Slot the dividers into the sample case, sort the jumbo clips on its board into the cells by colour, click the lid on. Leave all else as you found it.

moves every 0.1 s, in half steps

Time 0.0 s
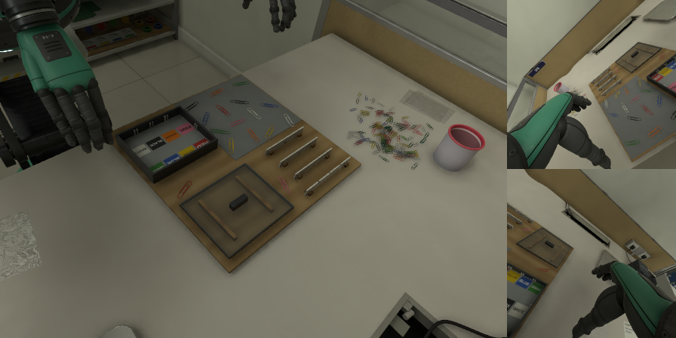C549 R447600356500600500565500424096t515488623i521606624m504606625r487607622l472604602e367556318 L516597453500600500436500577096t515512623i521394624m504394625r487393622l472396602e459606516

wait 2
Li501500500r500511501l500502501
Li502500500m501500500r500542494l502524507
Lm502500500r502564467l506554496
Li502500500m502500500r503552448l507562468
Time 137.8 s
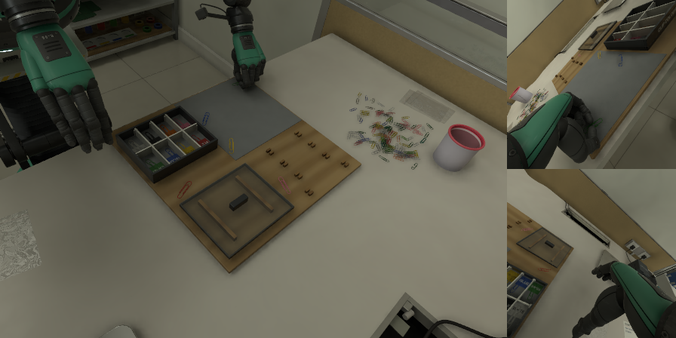C549 R447600356500600500565500424096t515488623i521606624m504606625r487607622l472604602e367556318 L509649455502600496460504592001t517467606i519445608m507457574r490459566l478461560e430608522

L499498502t501494497i501505497
L499488502m500500497r500500497
L497466494500502500500m500500497r500500497l501500498
L491434482500506500500m500500497l501500498
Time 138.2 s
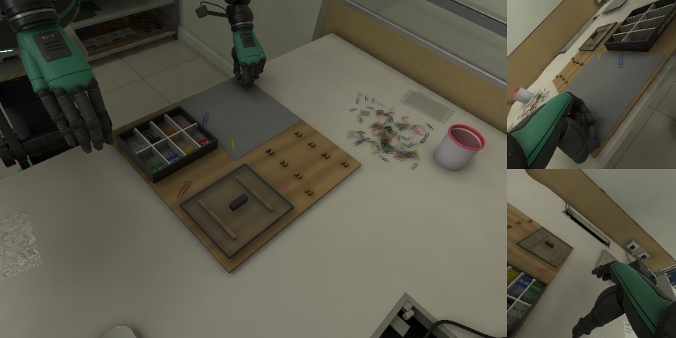C549 R447600356500600500565500424096t515488623i521606624m504606625r487607622l472604602e367556318 L509647455502600496460504592000t518466606i519445608m507457571r490459562l479460556e430608522

L481412463500516500500m500500497r500500497l500500498
L468406437500528500500m500500497l500500498
L456418416500536500500m500500497r500499497l500500498e570478505
L450434403499542502500
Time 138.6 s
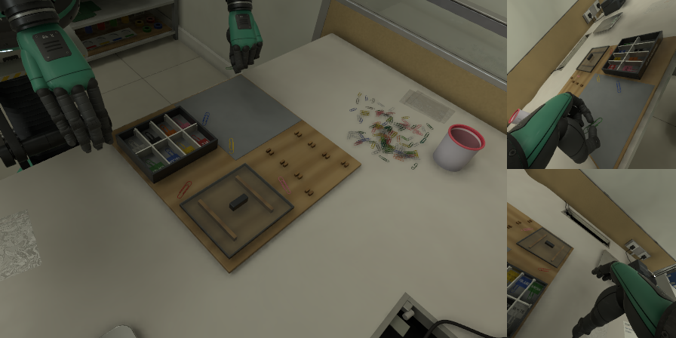C549 R447600356500600500565500424096t515488623i521606624m504606625r487607622l472604602e367556318 L503629444502600496476504597000t518466606i519445608m507456567r490459559l479460554e440604523

L446450397499544502500m500500497r500499497l500499498
L444462393499546502500
L441474389500548500500
L442484388500548500500m500499499r500499499l500499499e621440464
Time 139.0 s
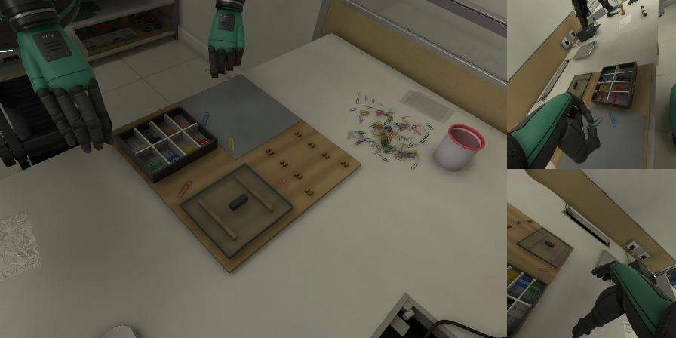C549 R447600357500600500565500424096t515488623i521606624m504606625r487607622l472604602e367556318 L491621423500600497508503600000t518466606i519445608m507456564r490459557l478459552e460598519

L440494387499548502500e624422450
L440502387497548501500e622400436
L442510388497550501500
L442520388497548501500
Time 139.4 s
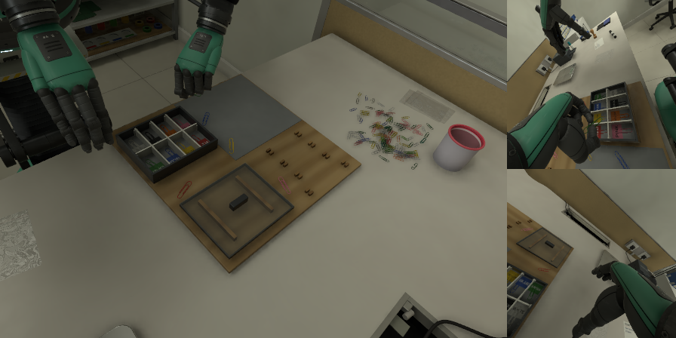C549 R447600357500600500565500424096t515488623i521606624m504606625r487607622l472604602e367557318 L479622401498600498541503591001t518466606i519445608m507455563r490458556l478458551e485579506

L445530390497546501500
L445546394497544501500
L450562406497540501500
L460576422496532500500
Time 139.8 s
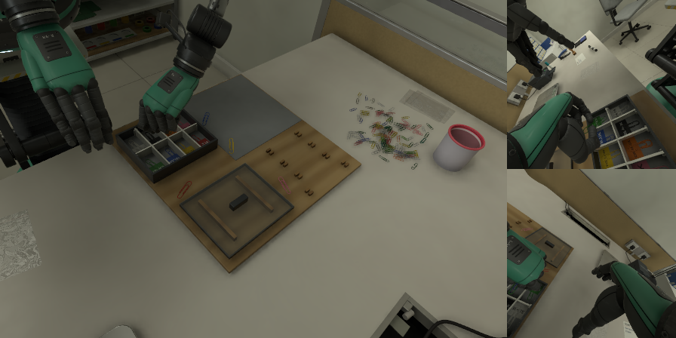C549 R447600356500600500565500424096t515488623i521606624m504606625r487607622l472604602e367556318 L469628383497600499564502577001t518466606i519445608m507455563r490458556l478458551e500555475

L474574447496522500500
L489556474
L499532493
L500512500497500501500
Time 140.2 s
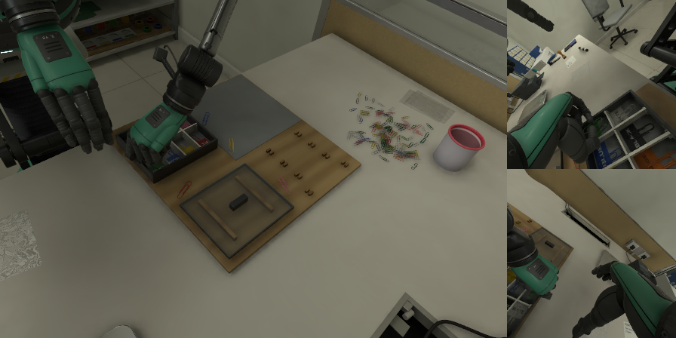C549 R447600356500600500565500424096t515488623i521606624m504606625r487607622l472604602e367556318 L464642374497600499574503568001t518466606i519445608m507455563r490458556l478458551e502557462

L500502500
hold
hold
hold
L500500500t500496498i501505497
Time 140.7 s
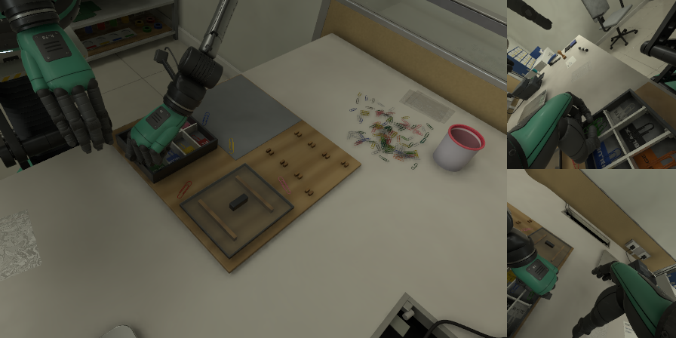C549 R447600356500600500565500424096t515488623i521606624m504606625r487607622l472604602e367556318 L464642374496600498574504567001t518466606i519445608m507455563r490458556l478458551e502558462

L500502500t500499499i500502499
L500500500t500501500i500499500e499492497
L502494501t500502500i500498500e497486496
L504484502498496499500t500503500i500497500
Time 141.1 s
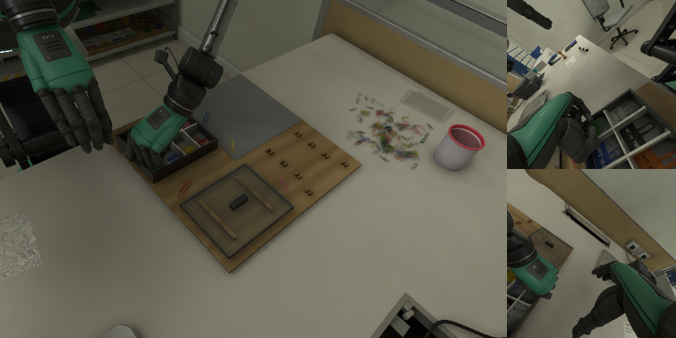C549 R447600356500600500565500424096t515488623i521606624m504606625r487607622l472604602e367556318 L464642374496600498574504568002t518467606i519444608m507455563r490458556l478458551e502557462

L507474504500490500500t500505500i499492500m500501504r500501502l500501501
L522468514500468500500t499509500i498488500m500501507r500502506l501502505
L540464523500446500500t499507500m500501507l500501504
L552468530500430500500t499503500m499500506l500501503
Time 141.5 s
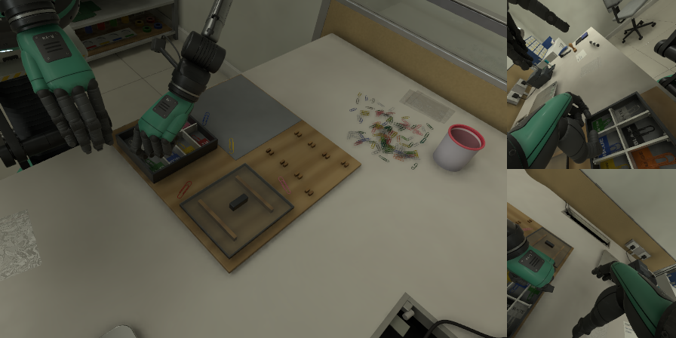C549 R447600356500600500565500424096t515488623i521606624m504606625r487607622l472604602e367556318 L468636376497600497558504581015t517475606i517433608m507457569r490460561l478460555e500552470

L556476532500424500500m499500504r500500502l500500502e468444556
L552486530500426500500m500500503r500500502e467440537
L549494528500432500500r500500502l501500502e477474540
L547498527503434499500r500500502e491524552
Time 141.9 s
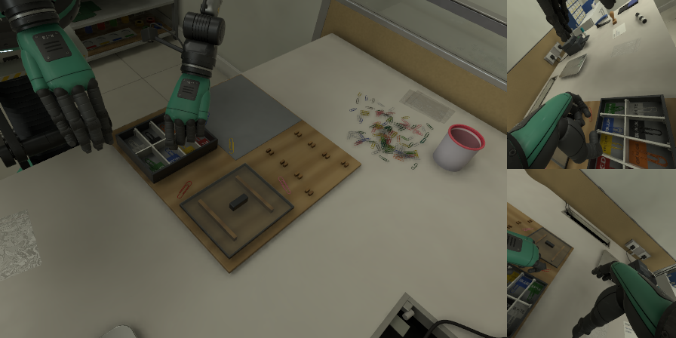C549 R447600356500600500565500424096t515488623i521606624m504606625r487607622l472604602e367556318 L478633382498600496513505599016t517475606i517431608m506457574r490460564l478460557e494543480

L554502531503426499500r500500502l500500502e498568567
L562504533501418498500r500500502l500500502
L565508535501412498500
L565514535501412498500
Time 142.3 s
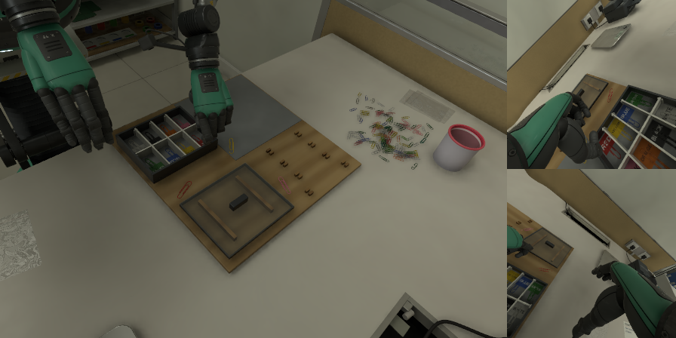C549 R447600357500600500565500424096t515488623i521606624m504606625r487607622l472604602e367556318 L490634388500600496460503592016t517475606i517431608m507457574r490460566l478460559e494557491

L564522534501414498500
L559532534501418498500
L550542529501430498500
L541550522501444498500
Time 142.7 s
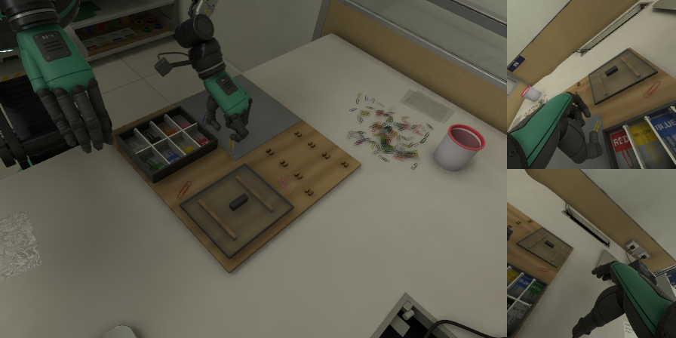C549 R447600356500600500565500424096t515488623i521606624m504606625r487607622l472604602e367556318 L500639393501600496421503561016t517475606i517431608m507457574r490460566l478460559e496557487

L525546513503466499500
L511534506
L504518502501496498500
hold
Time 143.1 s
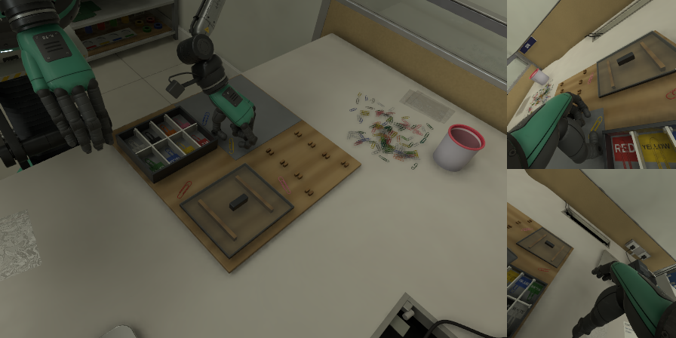C549 R447600356500600500565500424096t515488623i521606624m504606625r487607622l472604602e367556318 L505647395502600498410503544016t517475606i517431608m507457574r490460566l478460559e499556480

hold
hold
L499508502t501497500i501504500
L499516502t501495500i501505500
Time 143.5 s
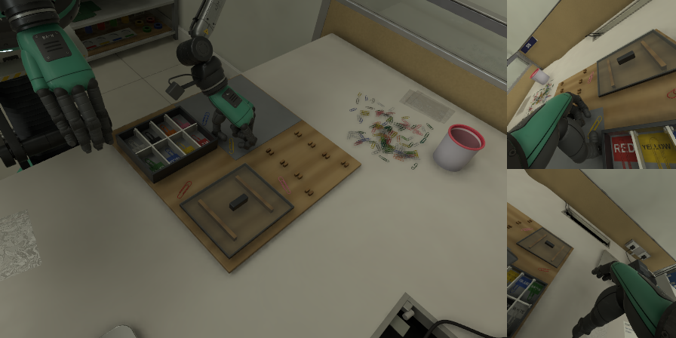C549 R447600356500600500565500424096t515488623i521606624m504606625r487607622l472604602e367556318 L505648396503600498410503544014t517474606i517433608m507457574r490460566l478460559e499556479

L499518502i501505500
L499512502500498500500i500505500
Li500505500
Lt500499501i500505500
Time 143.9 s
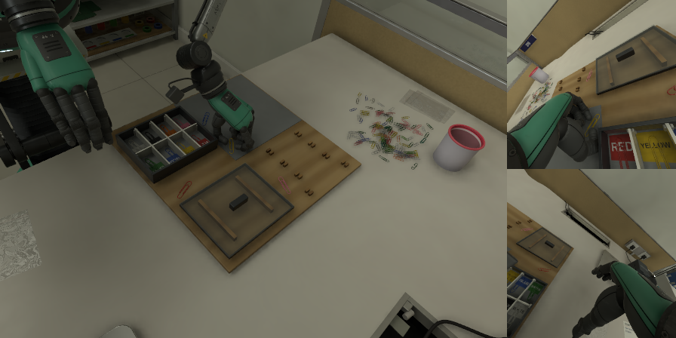C549 R446600356500600500565500424096t515488623i521606624m504606625r487607622l472604602e367556318 L505650396503600498410503543007t518470606i518439608m507457574r490460566l478460559e499557478

Lt500498501i501505500
Lt500497500i501505500
Lt500496500i501505500
Lt500496500i500505500
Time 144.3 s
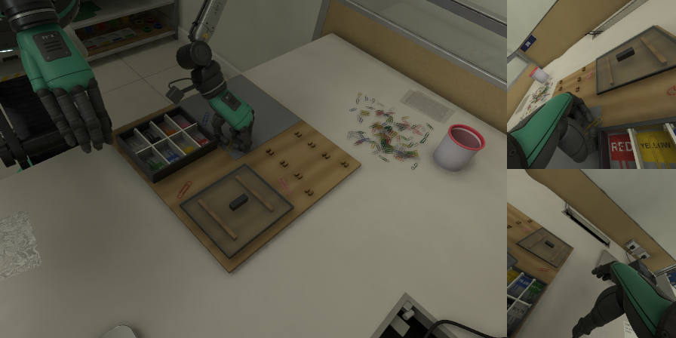C549 R447600356500600500565500424096t515488623i521606624m504606625r487607622l472604602e367556318 L505650396503600498410503543001t517467606i519445608m507457574r490460566l478460559e499557478

Lt500496500i500505500
Lt500499499i500502499
Lt501497498i501504497m500500498r500500498l501500499
L499500502t501494496i501506495m500500497r500500497l501500497
L499492502i501506496m500500497
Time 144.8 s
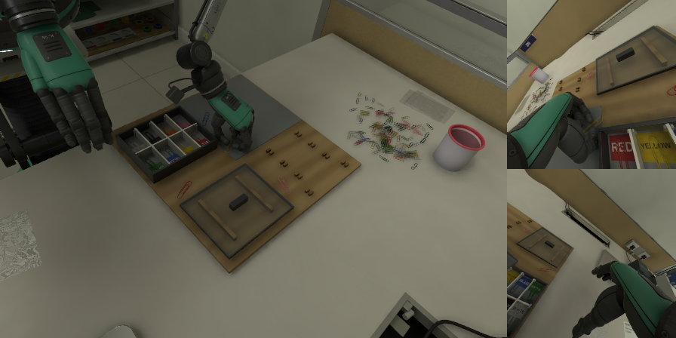C549 R447600356500600500565500424096t515488623i521606624m504606625r487607622l472604602e367556318 L505650396503600498410503543001t518466606i519445608m507457572r490460565l479460558e499557478

L499468502500504500500m500500497r500500497
L496436500500510500500m500500497r500500497l500500498
L489412499500522500500
L480404496502540501500t500495497m500500497r500500497l500499498
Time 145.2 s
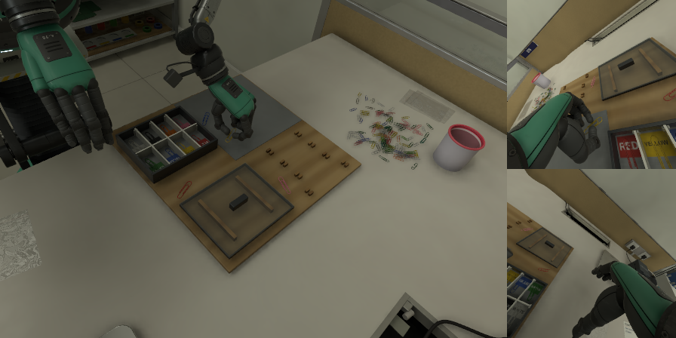C549 R447600356500600500565500424096t515488623i521606624m504606625r487607622l472604602e367556318 L504639396503600498413504549001t518466607i519445608m507457569r490460561l479460555e496557487

L472410494502560501500
L464424490502576501500m500500497r500499497l500499498
L459444487500586500500e466620552
L457460486500592500500m500500497r500499498l500499498e478574520
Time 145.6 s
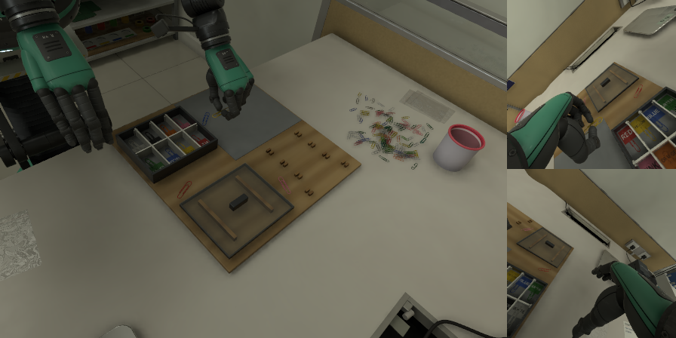C549 R447600357500600500565500424096t515488623i521606624m504606625r487607622l472604602e367556318 L497623394501600497446504584001t518466607i519445608m507457565r490459558l479459553e489576501

L457476486500596500500
L457486484500600500500
L456504485500600500500m500499499r499499499l500500499
L458518485500598500500e531380455
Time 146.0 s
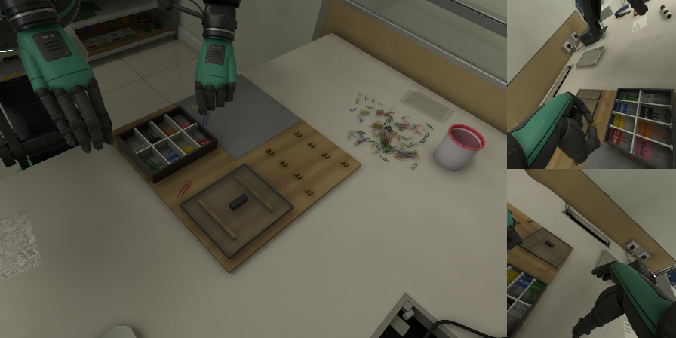C549 R447600356500600500565500424096t515488623i521606624m504606625r487607622l472604602e367556318 L488620391499600496510504599001t518466607i519445608m507456563r490459557l478458552e490573500

L462534487500592500500
L463554485500588500500m500499500r500499499
L467572485499574502500
L474586489499556502500
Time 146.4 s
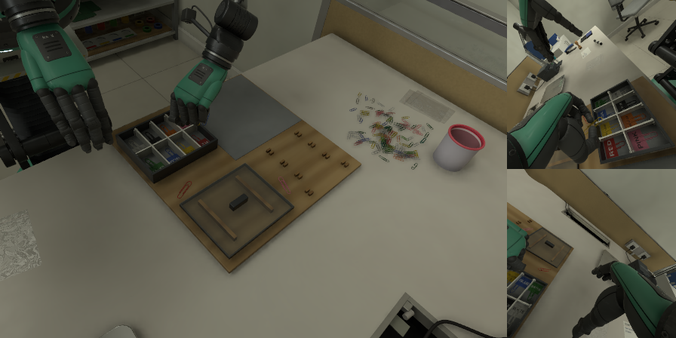C549 R447600356500600500565500424096t515488623i521606624m504606625r487607622l472604602e367556318 L481630388497600497564504577001t518466607i519445608m507455563r490458556l478458551e496555485

L483578493500536500500
L491556500
L496530500
hold
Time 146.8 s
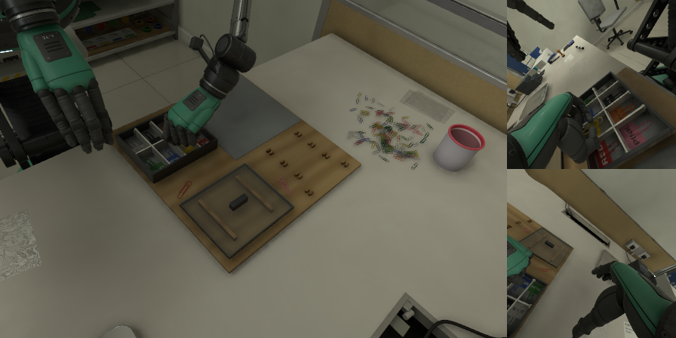C549 R447600356500600500565500424096t515488623i521606624m504606625r487607622l472604602e367556318 L478642388497600498575504566001t518466607i519445608m507455563r490458556l478458551e499556477

L500502500
hold
hold
Lt500497498i501503498
L500500500t501500500i500501500
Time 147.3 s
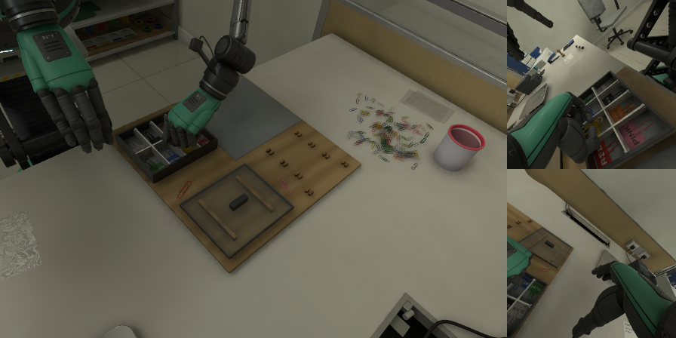C549 R447600356500600500565500424096t515488623i521606624m504606625r487607622l472604602e367556318 L479642388497600498575504566001t518466607i519445608m507455563r490458556l478458551e500556476

Lt500501500i500499500
L499496502500502500500t500502500i500498500
L500488504500506500500t500503500i500497500
L502480510500514500500t500507501i499491500m500501505r500502503l500500502
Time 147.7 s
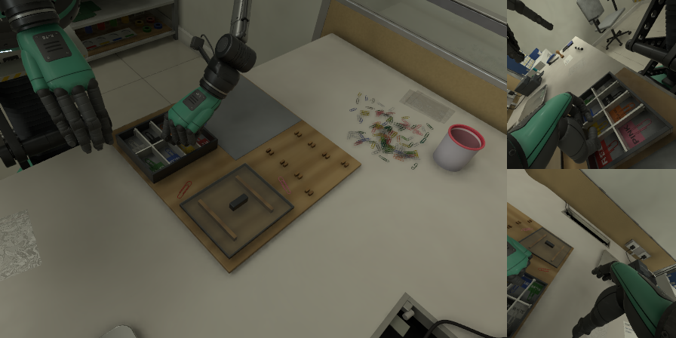C549 R447600356500600500565500424096t515488623i521606624m504606625r487607622l472604602e367556318 L479641388497600498576504565004t518468607i519443608m507455563r490458556l478458551e499556477

L507478526500534500500t499509501i498488500m500502507r500502506l500501503
L513480543500554500500t499506501m500502508r500502506l501503504
L517488557500570500500t499502499m499500506r500500503l501502505
L518494559500580500500m499500504r500500502l500500503
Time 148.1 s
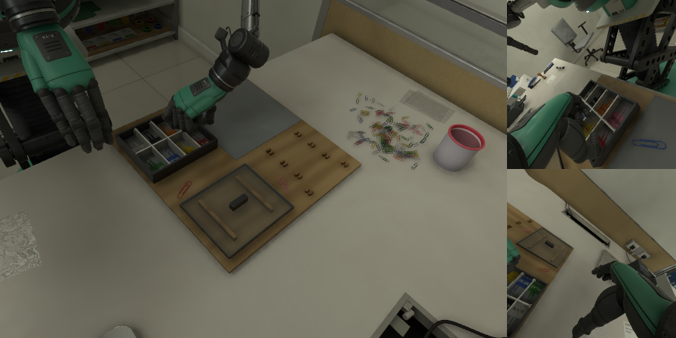C549 R447600356500600500565500424096t515488623i521606624m504606625r487607622l472604602e367556318 L481637397496600498595504531017t517476607i517431608m506457572r490460562l479461556e499557478

L519500562502584501500r500500502l500500503
L518506564503584499500r500500502
L518512564503584499500m500500501r500500502l501501502
L516520563503582499500r500500502
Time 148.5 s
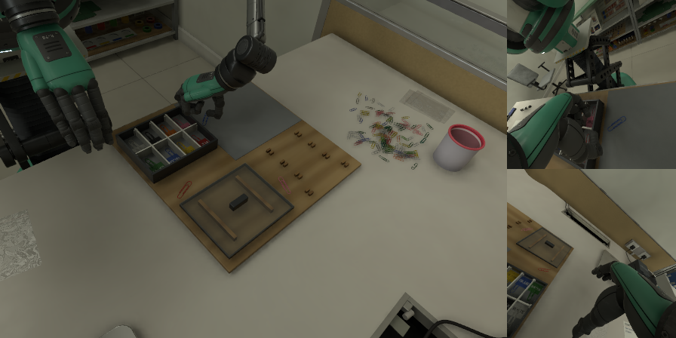C549 R447600356500600500565500424096t515488623i521606624m504606625r487607622l472604602e367556318 L485639410496600500596504474016t517475606i517431608m506457574r490460564l479461559e500557474

L516530556503572499500r500500502
L512536545503558499500
L507534529503538499500
L503530515501520498500
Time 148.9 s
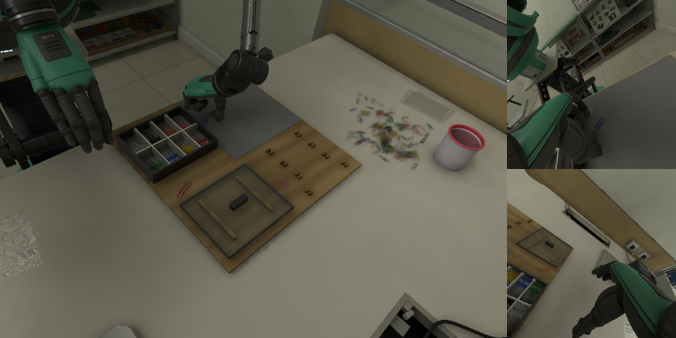C549 R447600356500600500565500424096t515488623i521606624m504606625r487607622l472604602e367556318 L488646417497600502581504442016t517475606i517431608m506457574r490460566l479461559e501557470

L502518505
hold
L500500500
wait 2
L501508498t501495500i501505500
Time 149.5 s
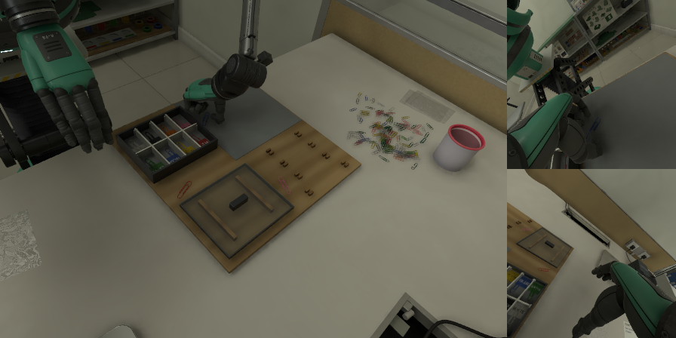C549 R447600356500600500565500424096t515488623i521606624m504606625r487607622l472604602e367556318 L488647418497600502581503441016t517475606i517431608m506457574r490460566l479461559e501558469

L501516498
L501516498i501505500
L500510500t500498500i500505500
Li500505500
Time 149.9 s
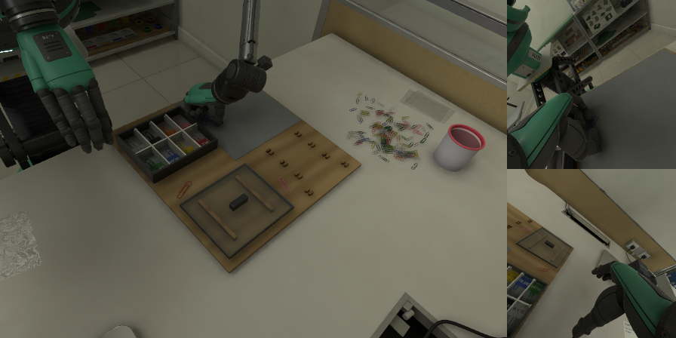C549 R447600356500600500565500424096t515488623i521606624m504606625r487607622l472604602e367556318 L488650417497600502581503441009t518471606i518437608m506457574r490460566l479461559e502558468

Lt500498500i501505500
Lt500497500i501505500
Lt500496500i501505500
Lt500496500i500505500
